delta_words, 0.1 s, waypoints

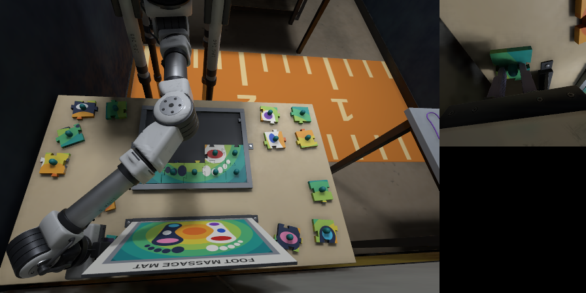R -209 683 6, 30 95 2, -5 -1 100, 27. Base. Camera 711, 11 89 43, 99 -12 0

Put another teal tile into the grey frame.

R up 1 close 27 B500500500
